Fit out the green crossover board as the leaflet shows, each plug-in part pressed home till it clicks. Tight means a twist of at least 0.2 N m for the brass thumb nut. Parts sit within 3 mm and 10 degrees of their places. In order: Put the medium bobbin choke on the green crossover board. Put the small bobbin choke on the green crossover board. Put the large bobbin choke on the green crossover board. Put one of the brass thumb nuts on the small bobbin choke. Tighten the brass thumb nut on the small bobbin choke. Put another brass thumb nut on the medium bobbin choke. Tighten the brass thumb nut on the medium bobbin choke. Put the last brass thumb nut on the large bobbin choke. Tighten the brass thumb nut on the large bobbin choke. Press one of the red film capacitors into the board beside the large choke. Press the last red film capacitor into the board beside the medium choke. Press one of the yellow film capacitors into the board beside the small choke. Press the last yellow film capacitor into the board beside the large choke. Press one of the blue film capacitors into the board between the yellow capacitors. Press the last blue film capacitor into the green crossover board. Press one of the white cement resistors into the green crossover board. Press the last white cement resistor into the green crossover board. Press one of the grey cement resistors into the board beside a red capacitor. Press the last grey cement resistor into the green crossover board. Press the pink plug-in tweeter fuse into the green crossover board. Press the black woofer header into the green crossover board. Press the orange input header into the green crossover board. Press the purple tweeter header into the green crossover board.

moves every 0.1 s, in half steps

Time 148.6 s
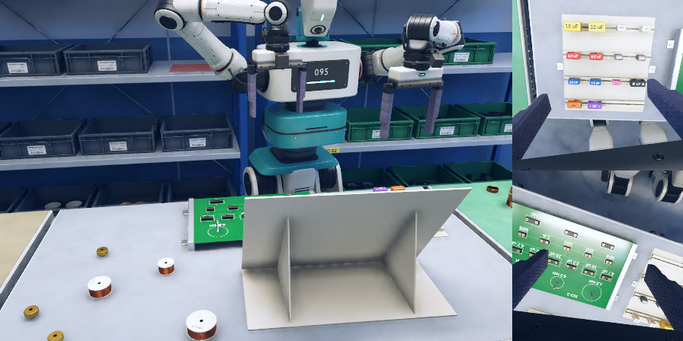C523 R514583539500600500595500532128e442515561 L599590516500600500405500468128e641535577

hold
B500500502
B500500508
B500500516
B500500524
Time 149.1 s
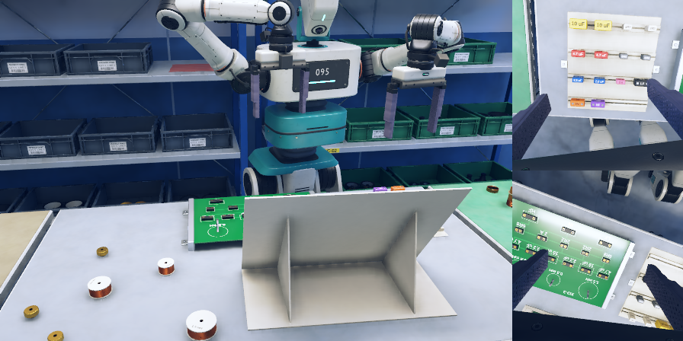C523 R517583538500600500594500535128e443515558 L603590518500600500406500465128e642535580

L502500501 B500500531
B500500538
R502500501 B500500545
B500500552
L502500501 B500500558
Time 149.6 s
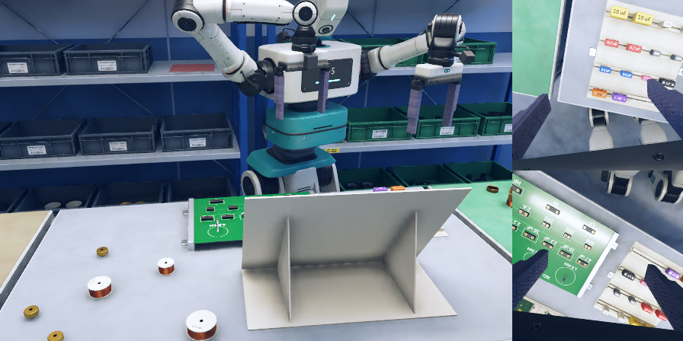C523 R533583535500600500586500551128e456515544 L621590531500600500414500449128e649535597

B500500563
B500500567
B500500571
B500500575
R502500501 B500500578
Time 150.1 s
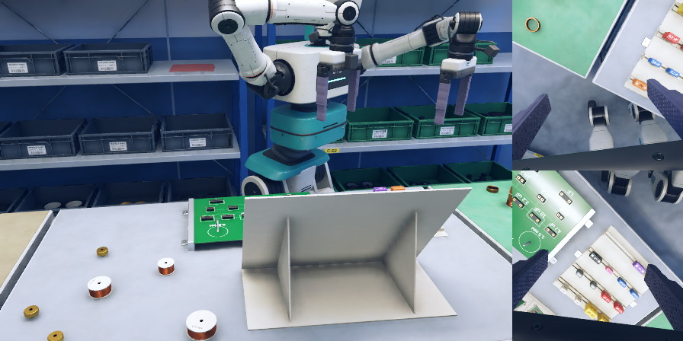C523 R558583537500600500569500572128e481515524 L645590557500600500431500428128e653535627

B500500579
B500500580
L499500502 B500500581
B500500580
B500500579
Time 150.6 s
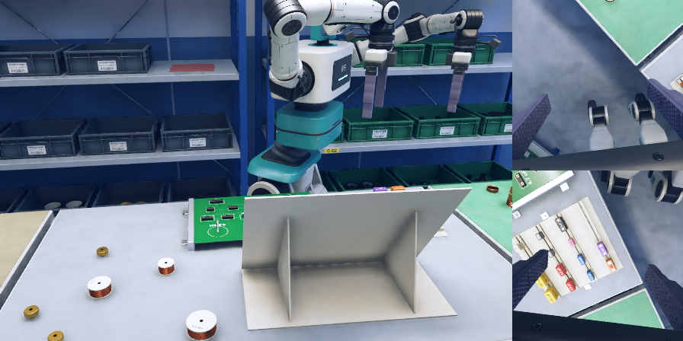C523 R586583548500600500543500590128e517515512 L662591593500600500457499410128e648535663

B500500577
B500500574
B500500571
B500500567
B500500562
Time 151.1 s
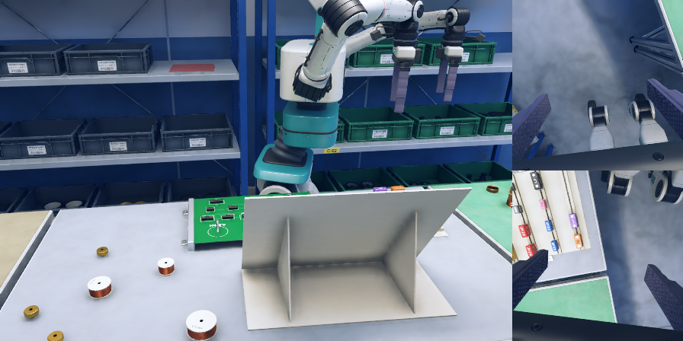C523 R606583563500600500517500599128e550515510 L667590628500600499483499401128e634535692

L501500498 B500500556
B500500550
R501500498 B500500544
B500500537
B500500530
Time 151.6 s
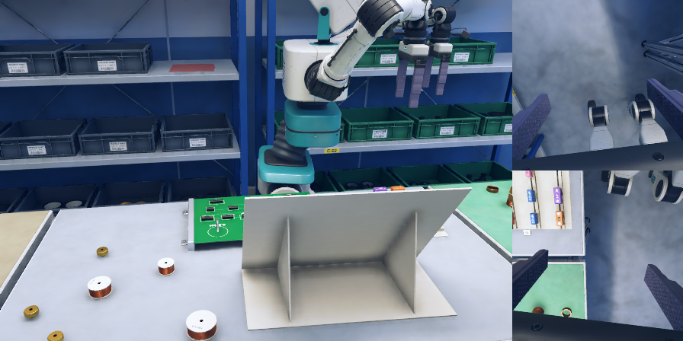C523 R617583576500600500499500600128e572515514 L665591650500600499501499400128e621535708

R498500499 B500500523
L499500497 B500500515
R499500497 B500500507
B497500501
L501500498 B489500499
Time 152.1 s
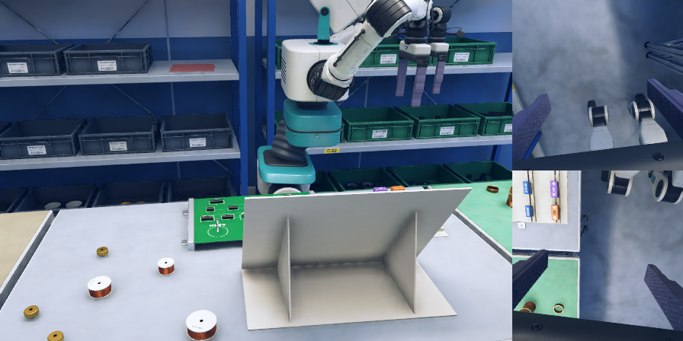C523 R618583578500600500496500600128e577515515 L663591654500600500504500400128e616535712

B478500500
B467500500
B458500500
B451500500
B445500501
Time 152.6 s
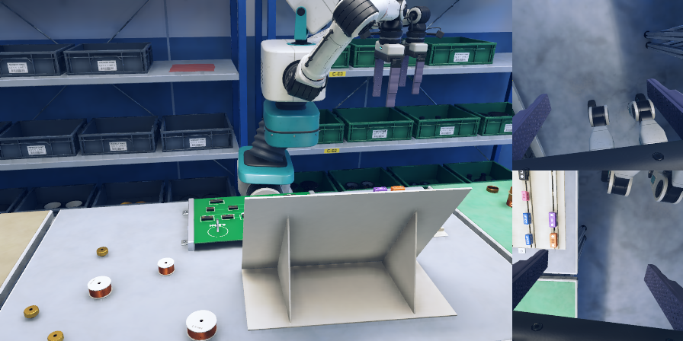C523 R596583577500600500496500600128e558515514 L641591653500600500504500400128e597535711

B440500500
B437500500
B435500500
B435500500
B437500500
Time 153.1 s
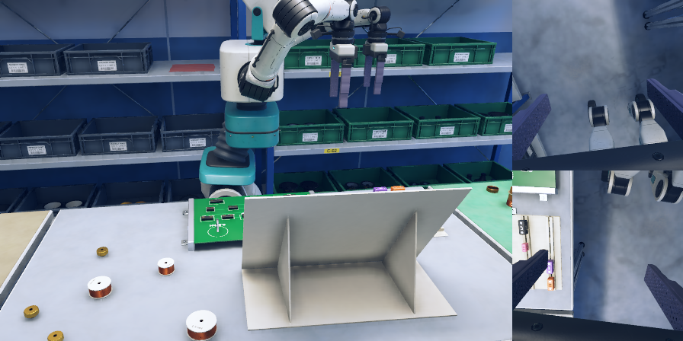C523 R559583576500600500496500600128e522515513 L605590652500600500504500400128e562535709

B440500500
B445500500
B451500500
B458500500
B467500500
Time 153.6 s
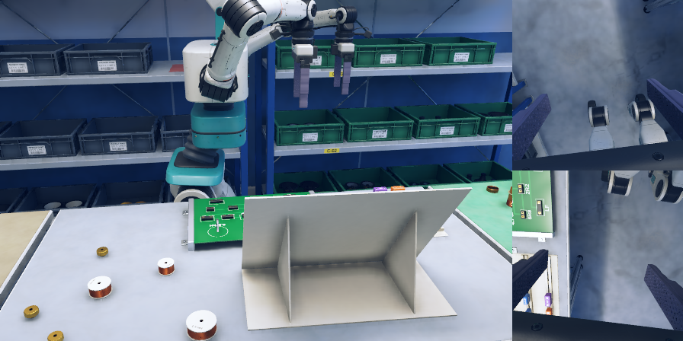C523 R531583575500600500496500600128e493515512 L577590650500600500505500400128e532535708

B477500500
B487500500
B497500499
B502500492
B505500481
